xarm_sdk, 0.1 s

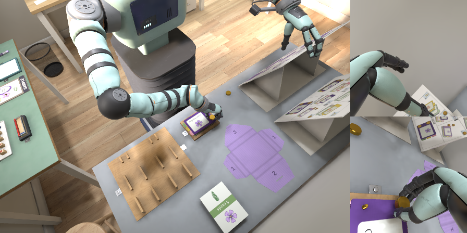R 411 25 46, 0 0 -100, 64 77 0, 18, tips 13 22 105, 20 51 106, 6 53 106. L 525 211 390, 43 -6 -90, -89 14 -43, 81, tips 13 10 103, 18 -89 104, 3 -89 105. Base. Camera 714 -304 819, -45 22 -86, 57 82 -9
right.set_servo_cartesian([411.0, 25.2, 45.6, 179.9, -0.2, 140.1])
right.set_gripper_position(188)
right.move_thumb(12.8, 21.6, 105.4)
right.move_index(20.3, 51.5, 105.8)
right.move_middle(5.6, 52.7, 105.6)
left.set_servo_cartesian([524.7, 210.6, 390.1, -154.4, 0.1, -98.6])
left.set_gripper_position(850)
left.move_thumb(12.7, 10.3, 103.3)
left.move_index(17.8, -89.0, 104.3)
left.move_middle(3.4, -89.5, 105.3)
base.move(0.0, 0.0, 0.0)

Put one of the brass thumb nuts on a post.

right.set_servo_cartesian([411.2, 24.7, 43.1, 179.9, -0.1, 140.1])
right.set_gripper_position(29)
right.move_thumb(13.8, 29.9, 104.0)
right.move_index(19.3, 47.7, 104.0)
right.move_middle(5.4, 48.2, 103.9)
left.set_servo_cartesian([524.6, 210.5, 390.2, -154.4, 0.1, -98.6])
base.move(0.2, 0.2, 0.0)
